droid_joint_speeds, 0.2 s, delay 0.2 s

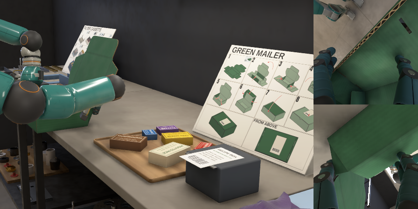R joints 64 42 -42 66 129 -69 -138, 552 -51 81, -8 93 -35, -85 12 51, 126, tips 0 -76 145, 12 74 146, -12 73 147. L joints 92 55 -82 98 102 -69 -81, 457 98 34, -10 -23 -97, 76 61 -22, 126, tips 0 74 145, 12 -72 146, -12 -73 146. Torso joints 467. Base. Camera 46 -1297 385, 53 81 -23, 84 -55 1

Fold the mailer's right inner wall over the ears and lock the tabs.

[-0.05, 0.30, -0.28, 0.81, -0.72, 0.83, 0.34, 0.00, 0.000, 0.000, 0.000, 0.000, 0.000, 0.000, 0.000, 0.000, 0.000, 0.00, 0.00, 0.00, -0.01, 0.00, 0.00, -0.01, 0.09, 0.000, 0.000, 0.000, 0.000, 0.000, 0.000, 0.000, 0.000, 0.000, 0.000, 0.000, 0.000, 0.00]
